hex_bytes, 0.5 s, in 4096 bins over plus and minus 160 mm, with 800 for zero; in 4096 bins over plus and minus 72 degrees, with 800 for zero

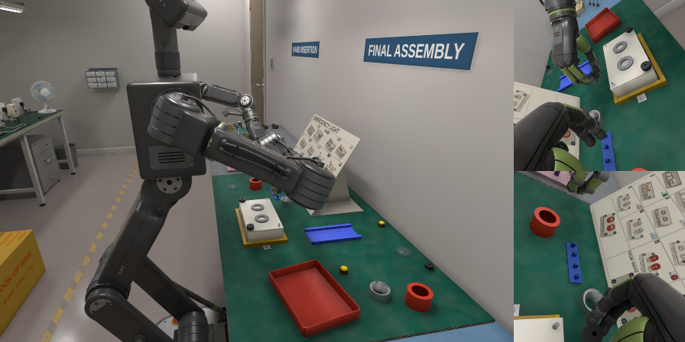R 64 468 998, 0 100 0, 40 0 92, 15, tips 15 31 125, 24 62 125, 6 59 125, -10 43 56, -22 42 51. L -14 412 1217, 0 100 -1, -43 1 90, 61, tips 15 -9 125, 23 -85 126, 6 -84 125, -10 -40 66, -22 -39 60. Base. Camera 564, 0 37 93, 100 1 0

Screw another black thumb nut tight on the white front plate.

98A8068137F58027A3FE78008008008008008008008008008008008008008008007FC7FF8048008008005DF800800800800800800800800800800800800800800800800800800
